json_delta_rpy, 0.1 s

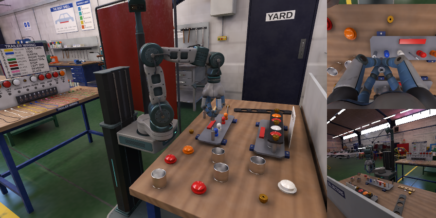R 403 74 158, 0 -1 -100, 71 70 0, 11, tips 0 -15 156, 15 0 157, 0 15 156, -15 0 157. Base. Camera 642 -802 524, -48 80 -35, 87 49 -7

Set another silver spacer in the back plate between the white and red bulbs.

{"arm": {"position": {"x": 1.1, "y": 22.6, "z": 5.9}, "grip": 0.00}}
